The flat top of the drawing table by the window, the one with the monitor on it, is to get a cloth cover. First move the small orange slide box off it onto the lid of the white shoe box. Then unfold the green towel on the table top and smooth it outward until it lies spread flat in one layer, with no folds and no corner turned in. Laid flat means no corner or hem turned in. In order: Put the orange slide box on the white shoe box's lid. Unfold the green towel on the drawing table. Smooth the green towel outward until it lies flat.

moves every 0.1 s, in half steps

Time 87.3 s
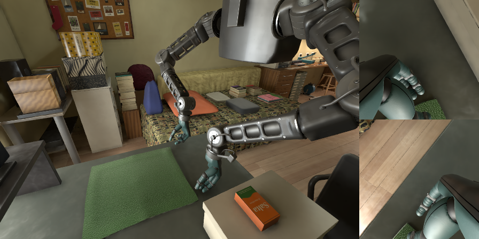C529 R493629430434567466563574523019t515523625i515571625m507543574r490540566e479536509 L521629354435567464446426461033t515477624i521429625m504429625r488428622e592528316

R502450500 L502450500
R500482500 L501482502
L501498502
hold
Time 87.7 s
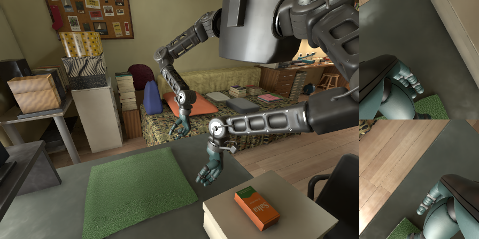C529 R493623430434567466563574523022t515521625i515573625m507543574r490540566e478534510 L521623354435567464446426461037t515479624i521427625m504427625r488426622e594525314

hold
Rt500496500i500505501m499500504r500500501
Rt500486502i501515502m499502520r500498513
Rt500475501i503524501m498522542r499510539
Rt501473498i504523499m497555545r498547553
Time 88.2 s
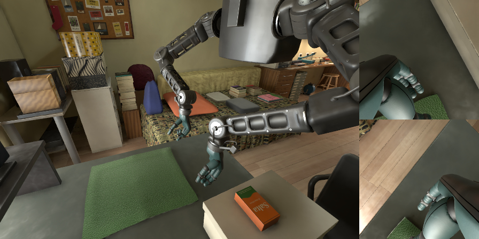C529 R493623430434567466563574523045t514507627i516588627m505546597r490538582e478534510 L521623354435567464446426461037t515479624i521427625m504427625r488426622e594525314

Rt501481497i505518497m499553529r498565540
Rt500490497m500536508r499548517
Rm501518500r500523500
Rr500511498
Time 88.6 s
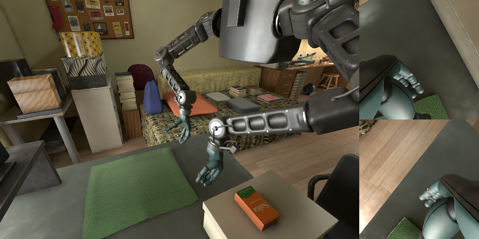C529 R493623430434567466563574523096t515488623i521606624m504601625r488599623e478534510 L521623354435567464446426461037t515479624i521427625m504427625r488426622e594525314

hold
hold
hold
R469498474t500516502i500485502m500489500r500489500 L462498497t500511500i500490500m500490500r500490500e468500504
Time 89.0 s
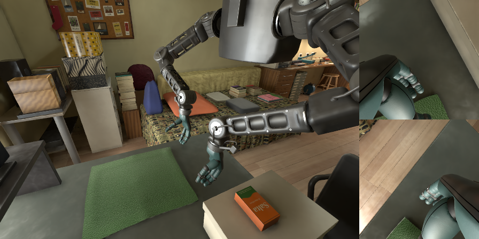C529 R493623430434567466563574523096t515488623i521606624m504606625r488607622e478534510 L521623354435567464446426461037t515479624i521427625m504427625r488426622e594525314

R437496445501500502500i500484502m500488500r500488500 L421496493498498500500t500517500i500483500m500484500r500485500
R419492430501502502500t500508501i500487500m500489500r500489500 L397492491r500486500
R424494432501502502500t500504500i500498500 L405494493498498500500
R430496435501502502500t500502500i500499500m500495500r500495500 L409496494498498500500i500498500
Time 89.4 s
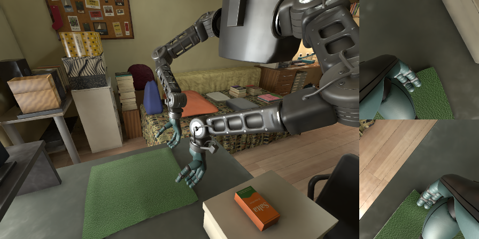C529 R478622418432566468562575523076t515501625i521590626m504594626r488594622e476532501 L503622352435566463446425461069t515495624i521411625m504411625r488411622e581527317

R426494432501502502500t500503500i500499500m499500500 L407496493496498501500
R424494434501502502500t500510501i500493500m500498500 L405494493496498501500
R426496434501502502500t500503500i500501500 L407494493498498501500
R428496434501502504500t501510500i500497500m500495500 L407494493498498501500
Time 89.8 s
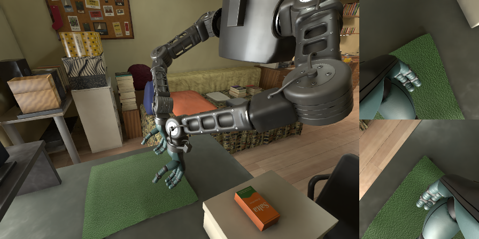C529 R463621404431566470561575523066t515508625i521587626m504591626r488590622e477531488 L483621351436565460447424462071t515496624i521410625m504411625r488410622e567529324

R428496434501502504500t500495499i500503500m500499500 L409496494496498501500
R434506442 L417506496
R444518451m500501500 L429520495
R456534462 L443534496
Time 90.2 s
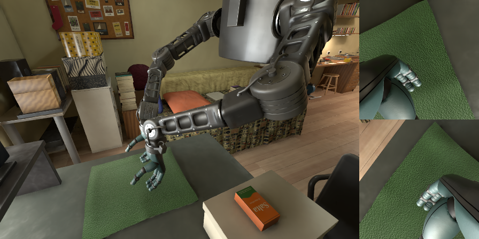C529 R448622391430565471560576523070t515505624i521589626m504590626r488590622e481532474 L465622350436564458447423463071t515496624i521410625m504411625r488410622e554531334

R466544471500500502500 L455544497
R481542487 L476542498
R494532499 L494532500
R500516502 L502516500
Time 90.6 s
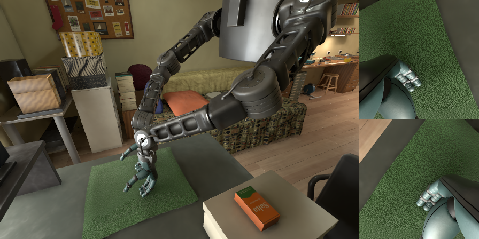C529 R444630387429564471560577523069t515504624i521588626m504588625r488590622e488535465 L459631350436564458447423463070t515496624i521410625m504411625r488410622e549535343

Ri500502499 L500506500
Lm500498500
Ri500504499m499504500
Rm499505500
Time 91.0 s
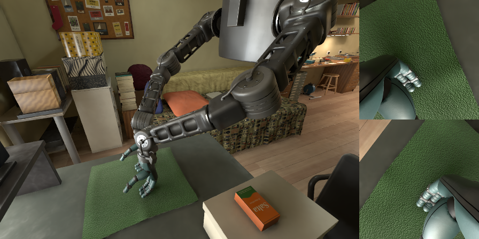C529 R444630387430565470561576523068t515504624i521587625m504587625r488590622e488536465 L459631350436565459447424463069t515496624i521411625m504412625r488410622e549535343

R500498502i500505500 L500508498m501497500
R497490505m499506500 L500512498i500498500
R492492523e477488525 L502512500
R484496546m500503500 Lm500495500
